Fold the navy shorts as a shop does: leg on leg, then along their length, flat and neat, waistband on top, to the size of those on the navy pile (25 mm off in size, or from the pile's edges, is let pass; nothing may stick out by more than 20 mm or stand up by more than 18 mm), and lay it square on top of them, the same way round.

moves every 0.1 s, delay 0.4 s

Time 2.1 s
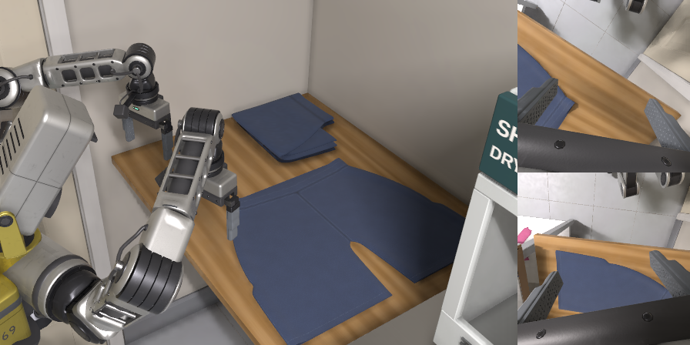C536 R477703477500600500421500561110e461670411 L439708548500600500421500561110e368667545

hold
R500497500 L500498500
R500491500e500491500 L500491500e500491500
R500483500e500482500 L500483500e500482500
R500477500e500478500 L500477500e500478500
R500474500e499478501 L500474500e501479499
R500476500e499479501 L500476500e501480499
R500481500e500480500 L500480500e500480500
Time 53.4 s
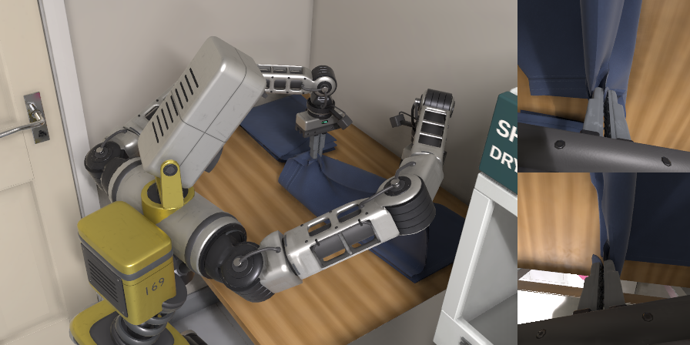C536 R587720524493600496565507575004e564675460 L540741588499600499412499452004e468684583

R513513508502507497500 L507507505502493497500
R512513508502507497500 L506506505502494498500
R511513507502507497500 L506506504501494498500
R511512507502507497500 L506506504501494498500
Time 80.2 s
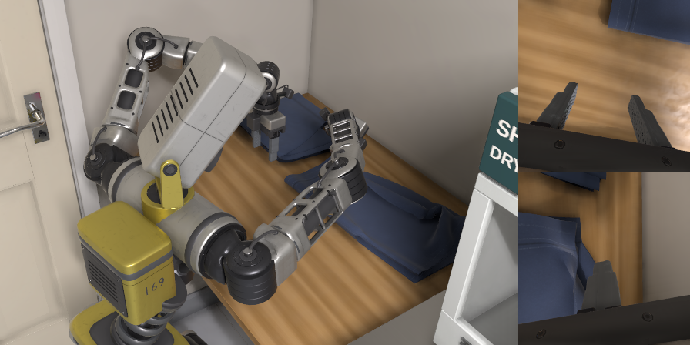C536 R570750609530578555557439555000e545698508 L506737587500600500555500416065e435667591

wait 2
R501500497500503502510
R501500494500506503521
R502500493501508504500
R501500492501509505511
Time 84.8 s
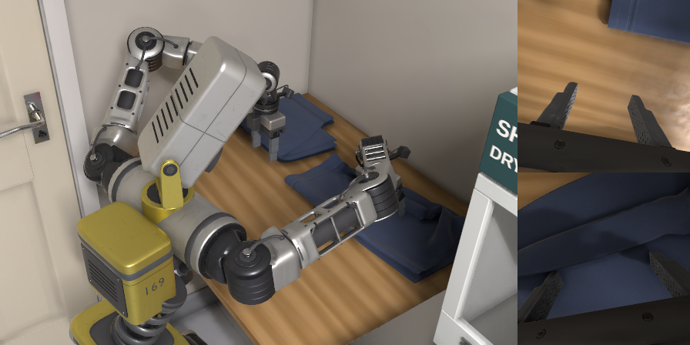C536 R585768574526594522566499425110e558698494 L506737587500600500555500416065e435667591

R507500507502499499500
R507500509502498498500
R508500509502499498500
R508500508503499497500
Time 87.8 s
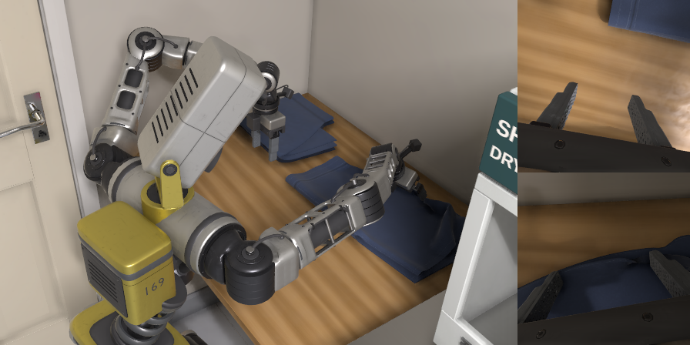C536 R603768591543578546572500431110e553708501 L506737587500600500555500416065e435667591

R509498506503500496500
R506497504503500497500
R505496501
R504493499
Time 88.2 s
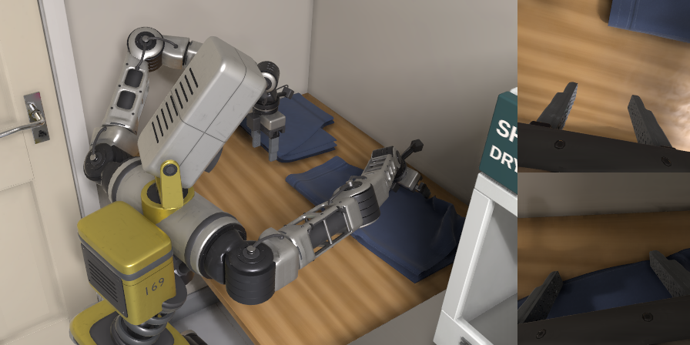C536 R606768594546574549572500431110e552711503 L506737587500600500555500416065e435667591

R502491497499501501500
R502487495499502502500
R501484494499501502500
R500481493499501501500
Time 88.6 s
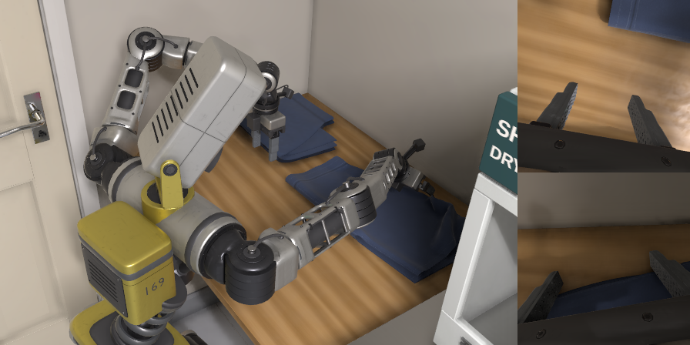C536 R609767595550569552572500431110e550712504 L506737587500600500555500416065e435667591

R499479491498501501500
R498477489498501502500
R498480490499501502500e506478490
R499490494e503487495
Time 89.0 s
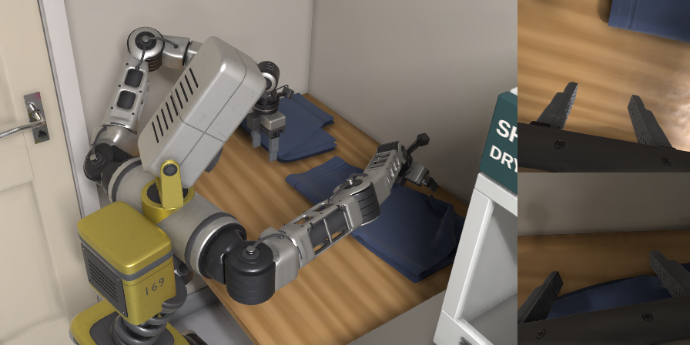C536 R610762593549571550571500430110e552708502 L506737587500600500555500416065e435667591

R499498499
hold
R500500500
R499501495499500501460
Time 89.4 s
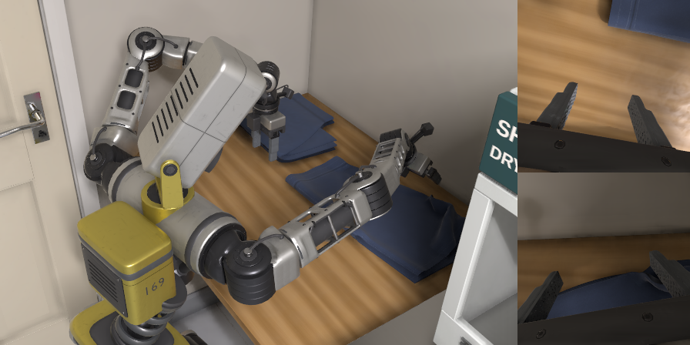C536 R609752589549573548570500428110e556699497 L506737587500600500555500416065e435667591

R497505484496501503500
R495508475495502505460
R494509474494502506460
R495510476494502506460
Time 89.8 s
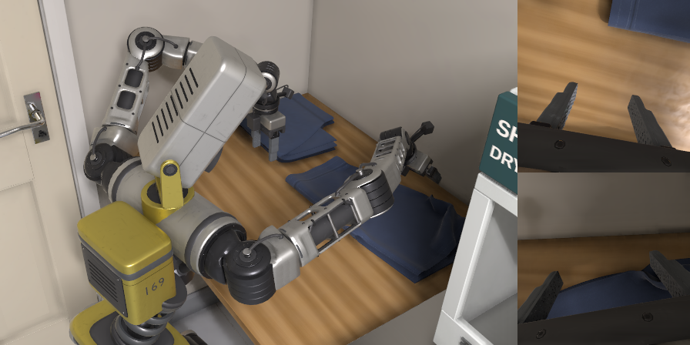C536 R609752589549573548570500428110e556698497 L506737587500600500555500416065e435667591

R497511479494502506470
R499512482494502507500
R501512485495502506500
R502512489496502505500
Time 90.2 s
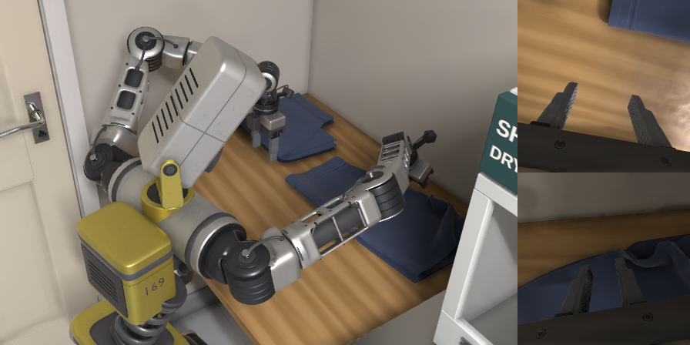C536 R607755580545579542568500427030e560695490 L506737587500600500555500416065e435667591

R503514491497501503500
R503516493498501502500
R504516494498502501500
R505512495499502501500
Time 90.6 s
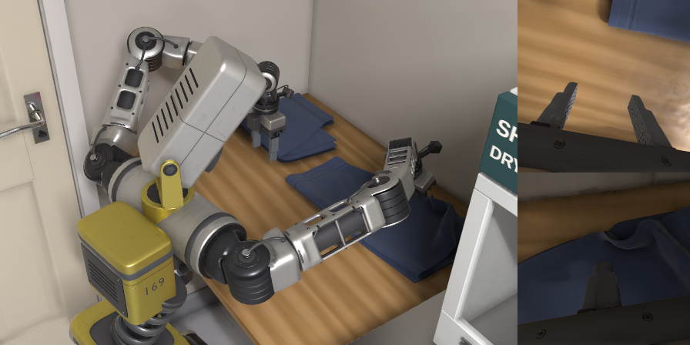C536 R607760571538587533566500424000e562696487 L506737587500600500555500416065e435667591

R506508495500502500500
R509503497501501498500
R512501500502501497500
R515500502503501497500
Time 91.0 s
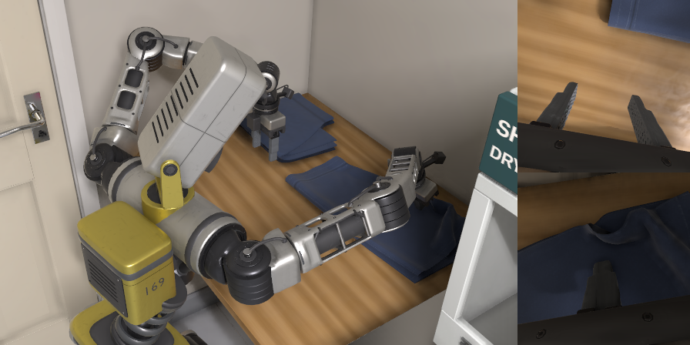C536 R608767568536589529564499423000e562699487 L506737587500600500555500416065e435667591

R516499504503501497500
R517499505503501496500
R517499504503501496500
R517500501502501497500
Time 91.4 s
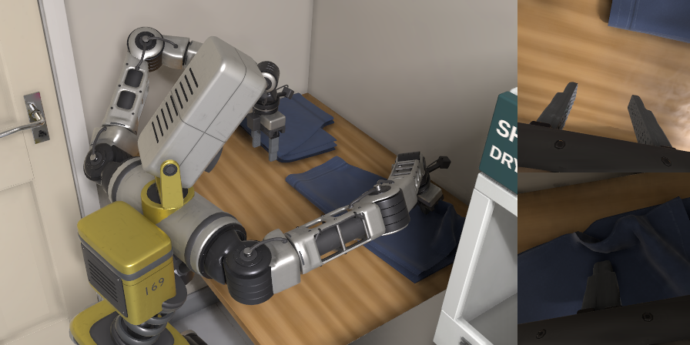C536 R613768567539587530562499422000e563701487 L506737587500600500555500416065e435667591

R515500497502501497500
R512500494502501498500
R511500491501502499500
R511500489
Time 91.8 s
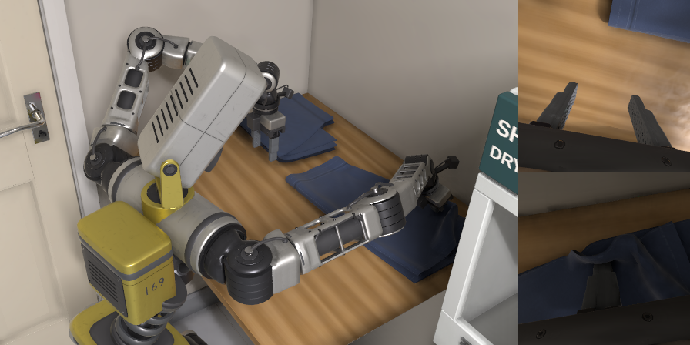C536 R620768569543584533561500421000e562704489 L506737587500600500555500416065e435667591

R510500488500501500500
R510500488500501500500
R510500488500501500500
R510500487500501500500
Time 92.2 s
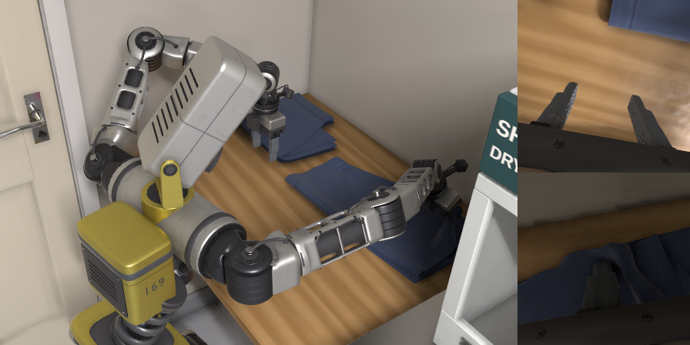C536 R626768566546582534559500420000e562706488 L506737587500600500555500416065e435667591

R510500486500501500500
R511499486500501500500
R513500485500501500500
R514500483
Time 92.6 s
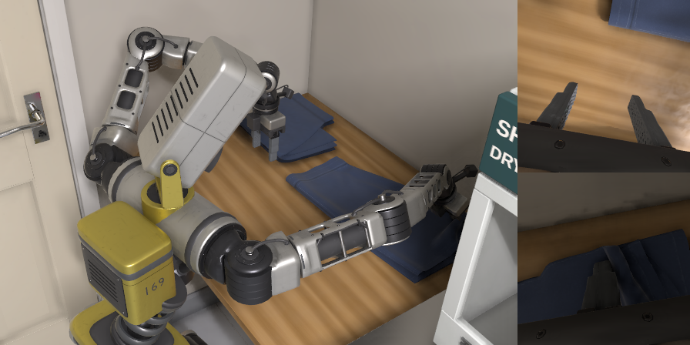C536 R630768560547582533558500419000e564706485 L506737587500600500555500416065e435667591

R514500482500501500500
R513500482
R513500483500501500500
R513500483
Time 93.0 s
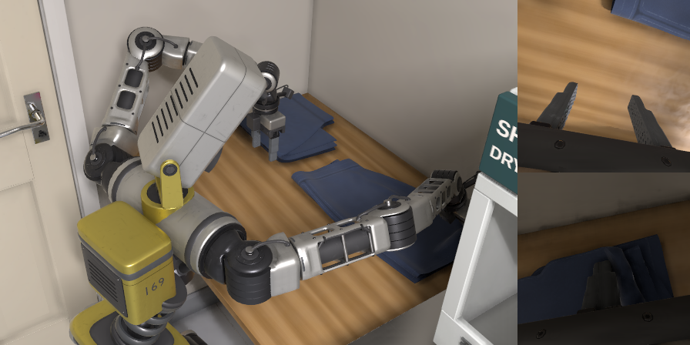C536 R634768555547582533557500418000e566706481 L506737587500600500555500416065e435667591

R512501483
R510501485499501500500
R508500488
R505499491500501500500
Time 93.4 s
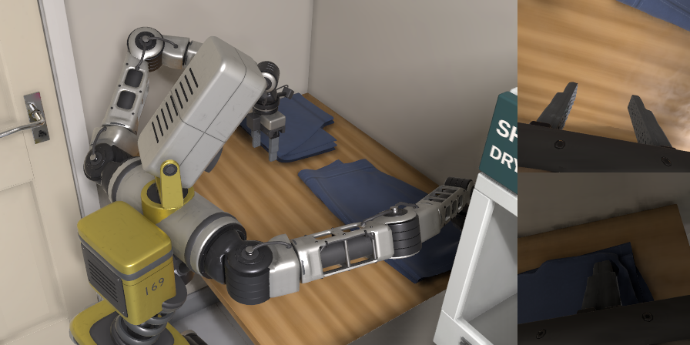C536 R641768546547582532556500417000e568707476 L506737587500600500555500416065e435667591

R502499494
R500497496
R499492497
R498485499499500501500
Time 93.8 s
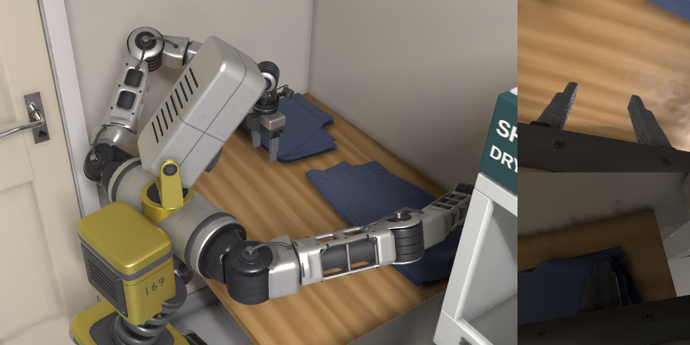C536 R645768540547582531555500417000e569707473 L506737587500600500555500416065e435667591

R496480501
R494476502499500501500
R493474502
R494477503499500501500
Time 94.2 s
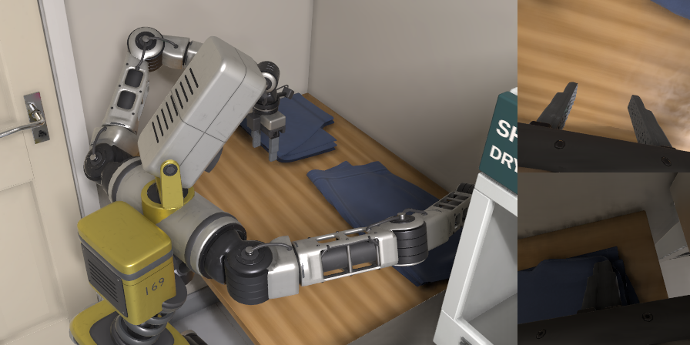C536 R645765538547582531555500416000e570706470 L506737587500600500555500416065e435667591

R497488502
R499497502500500501500
hold
hold
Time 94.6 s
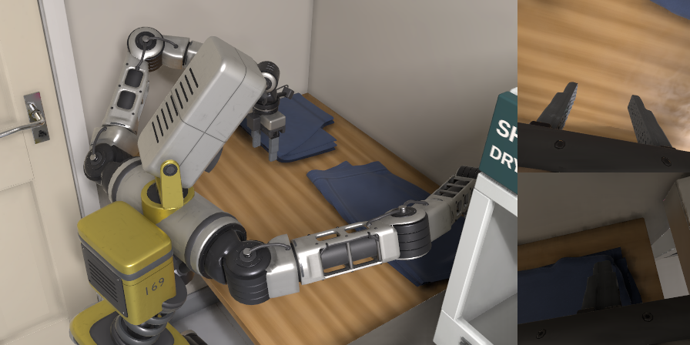C536 R642754539546583530555499416000e570700469 L506737587500600500555500416065e435667591

R501501499499500499500 L510500500500501499540
R502501497 L521500500501501498540
R503502497499500498500 L527501500501501497533
R504501496498500498500 L528502500502502496500
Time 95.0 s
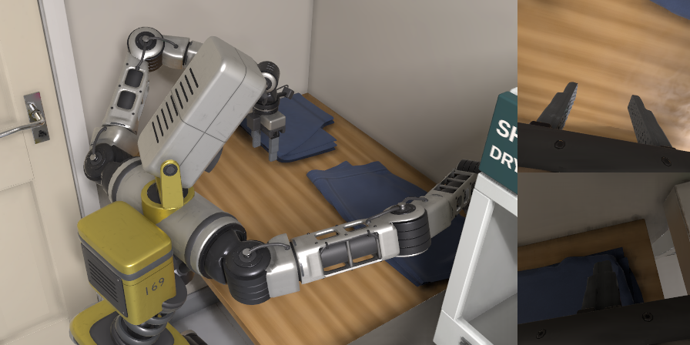C536 R642753540545584529555500416000e569698470 L506737587500600500555500416065e435667591

R503501496498500498500 L530503500502502496500
R503503496498500497500 L533502500502502496500
R504503496497500497500 L535503500503502496500
R504503496497500498500e498497503 L535505501503502495500
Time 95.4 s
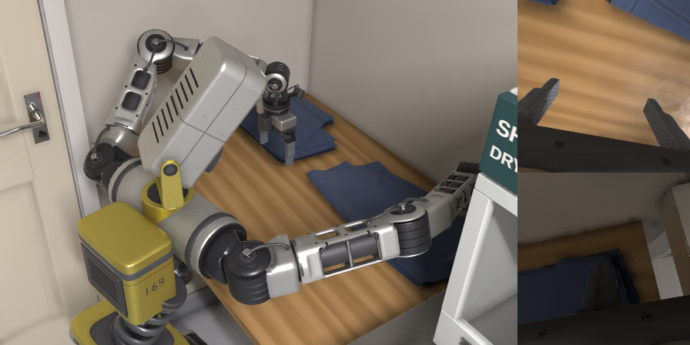C536 R643753538547584528555497416000e569698469 L515737587503600501553499415110e441668590

R503504496497500497500 L535506501503502494500
R503503496498500497500 L535506501503503494500
R503504496498500497500 L535507501503503495500
R504505496497500497500 L534508501503503495500
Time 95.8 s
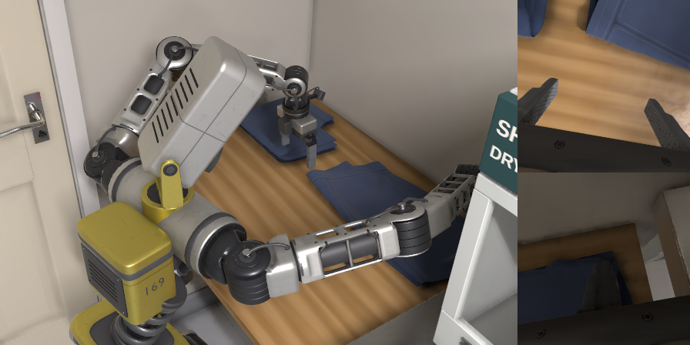C536 R644754537550583525555492417000e569698469 L530738586509599505551500414110e452671587

R503505498497500497500 L532509501503503494500
R502505498497500497500 L530510502503502494500
R501505498497500497500e501505500 L528510502503502494500
R502505499497500497500e500507499 L526510502503503494500
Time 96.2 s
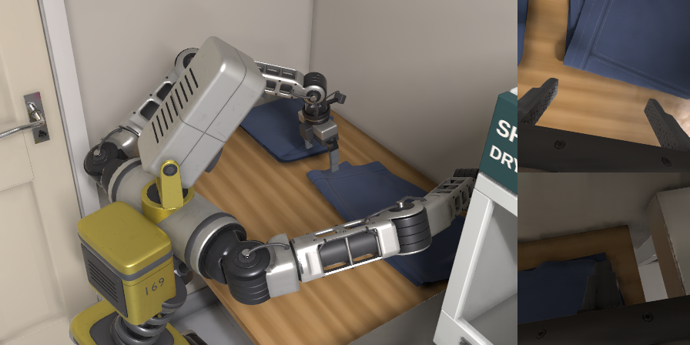C536 R646756535554581522554486417000e569697470 L545741587517598508547499412110e463676583

R502506499498500498500 L524511503503503494500
R501506499499500499500 L521511503503502494500
R501506499 L519513503502502495500
R501507499 L518514502502502496500
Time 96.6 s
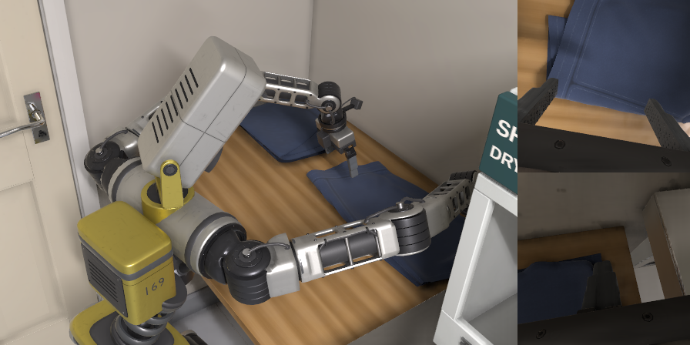C536 R647758534558579518553480418000e569699470 L558746588526596512543499410110e472683579

R501507500 L516516502502502496500
R501506500 L514517502502501496500
R500506501 L512518503502501496500
R500507500 L511517502501501496500
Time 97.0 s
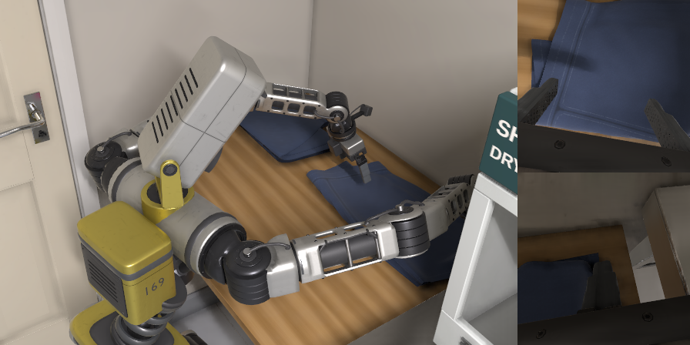C536 R647760534559579517553478418000e569701471 L566750589533593514540499408110e477689575

R501506500 L509516503501501497500
R501505500 L508516502501501497500
R500505501 L506515501501501497500
R500505500 L504512502501501498500
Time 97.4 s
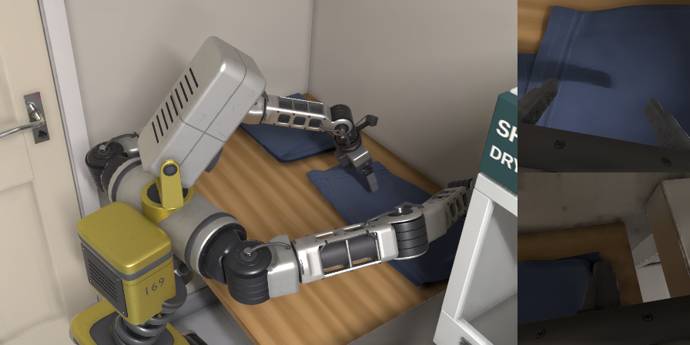C536 R647764534559579517553478418000e569702471 L573759590539591516538500407110e481696573

L502506501
L501502500
hold
hold
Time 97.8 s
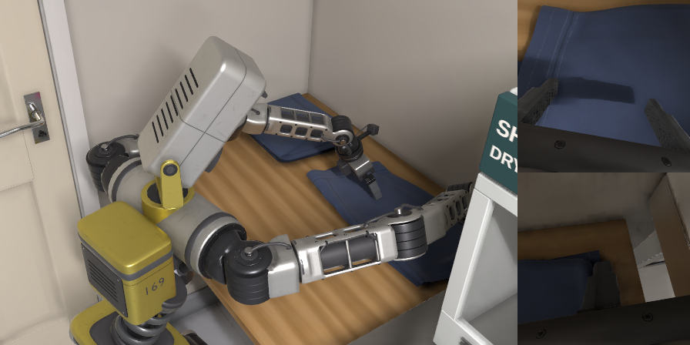C536 R648766534559579517553478418000e569704472 L576766590543589516536499407110e483702571

R501501500 L500501500
R501502500
R500503500 L500502500
R499503500 L500502500501500500500
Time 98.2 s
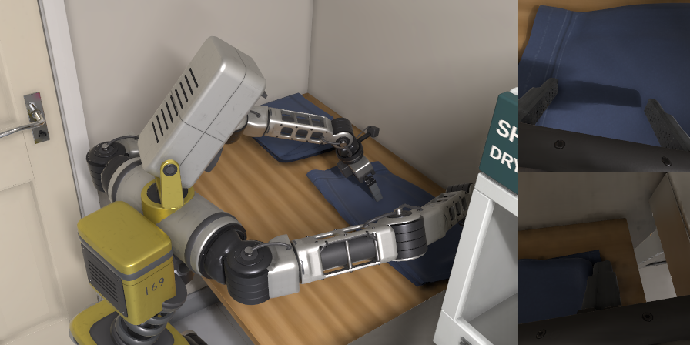C536 R648767534559579517553478418000e569704472 L577767591543589516536499407110e483704571

R500503500 L500503500
R500503500 L500503500
R500503500 L500503500
R500503500499499500500 L500502500500500499500
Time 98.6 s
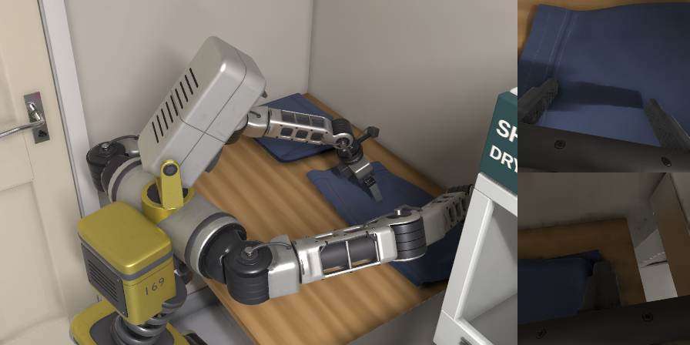C536 R648767534559579517553478418000e569705472 L577767591543589516536499407110e483704571

R500503500 L501502500
R500504499500500500500
hold
L500501500
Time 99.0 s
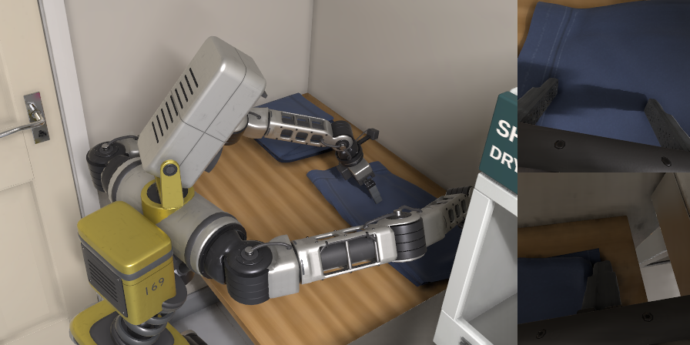C536 R648769534559579517553478418000e569706473 L577768591543588517536500407110e483705571

R500503500
hold
hold
L499501500
L498501500500499500500
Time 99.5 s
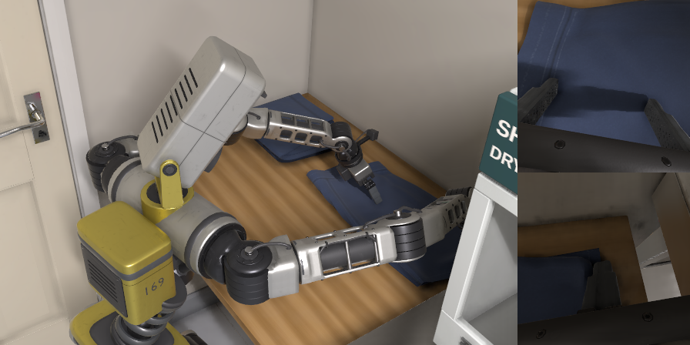C536 R648769534559579517553477418000e569706473 L577769591544588517536500407110e483705571

L496501500500498500500
L496500501500498501500
L495501501
L495501500500498500500
L495501500500498500500
L495501500500498500500
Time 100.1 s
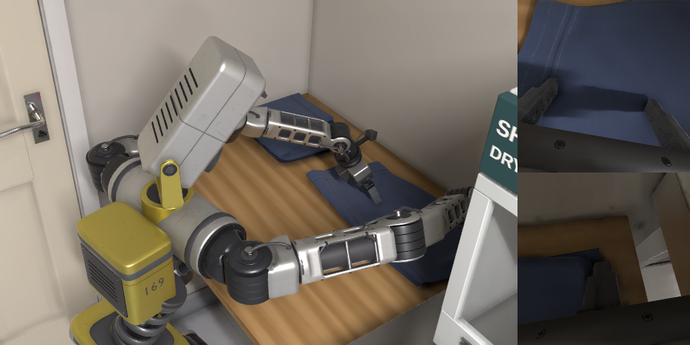C536 R648769534559579517553477418000e569706473 L576769591544588518537500407110e482703572

L494501500500498501500
L494501500500498501500
L495500500500498500500
L495500501500498500500
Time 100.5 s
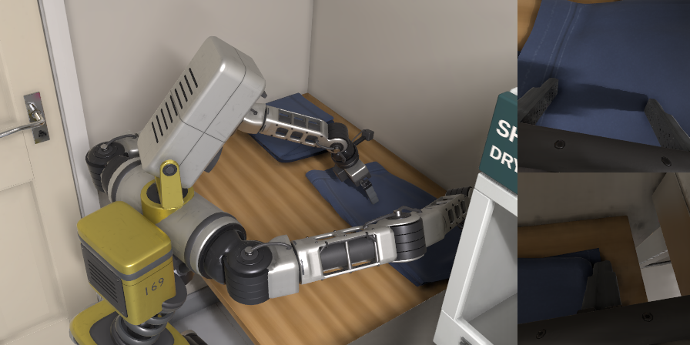C536 R648769534559579517553477418000e569706473 L574769591543588519540500408110e481701574

L495501501499498500500
L496501500499498500500
L497501500500498501500
L497501500
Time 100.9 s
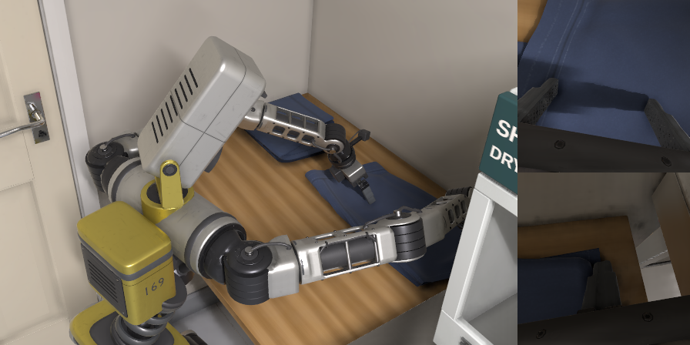C536 R648769534559579517553477418000e569706473 L572769591542588520542501409110e479699575

hold
hold
hold
hold
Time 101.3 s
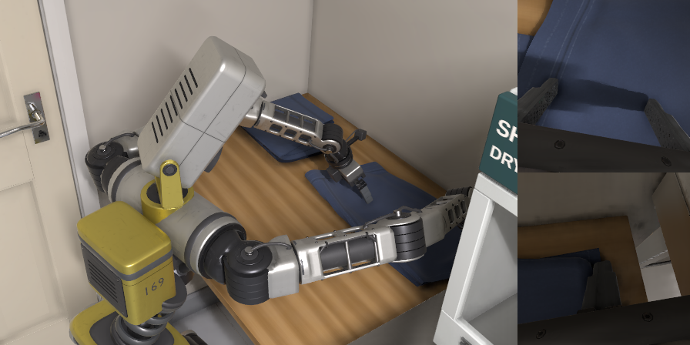C536 R648769534559579517553477418000e569706473 L570769591542588521545500411110e478697576

L500502500
L500503500
hold
L499502500500499500500
hold
L499503500500498500500
L498503500
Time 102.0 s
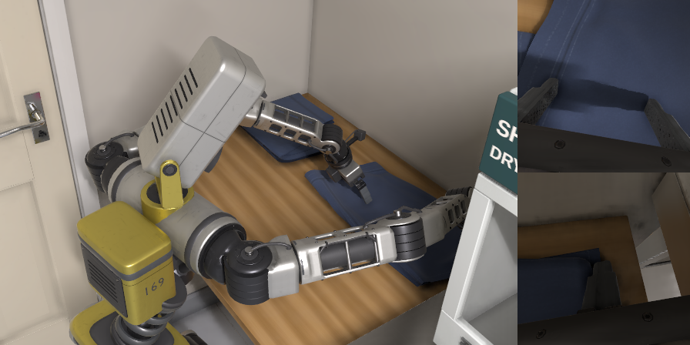C536 R648769534559579517553477418000e569706473 L569769591542588522546500411110e478697576

L496502500499498501500
L496503500499498501500
L495503500e498501504
L494502500500498500500e495502507
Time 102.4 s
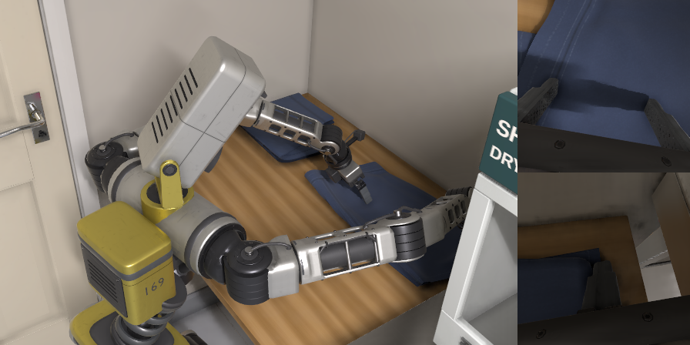C536 R648769534559579517553477418000e569706473 L569769591542588523547500412110e478696576

L493503500500497501500e495502506
L493503500
L493503500499498500500
L492502500499498500500
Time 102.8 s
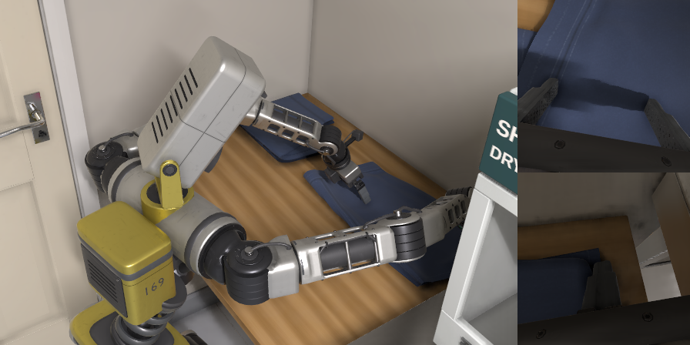C536 R648769534559579517553477418000e569706473 L567769591541588523549500413110e477696577

L491503500500498501500
L492503500500498501500
L495503500
hold
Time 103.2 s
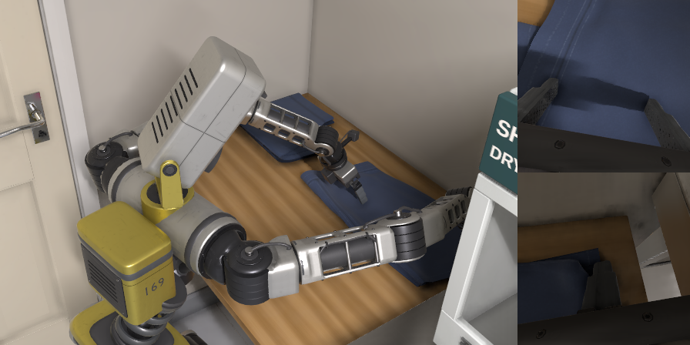C536 R648769534559579517553477418000e569706473 L565769590541588524551500414110e475695580

hold
L496503501499498501500
L494503500
L493503500499498501500
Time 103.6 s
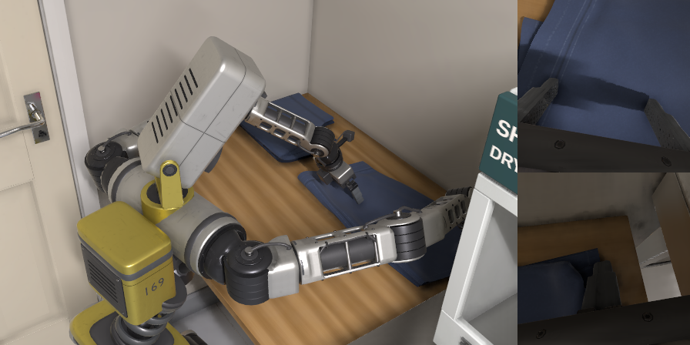C536 R648769534559579517553477418000e569706473 L562769590540588525553500415110e474693580

L494503500499497501500
L494503500
L494503500499498501500e496503505
L494503500499498501500e496505506
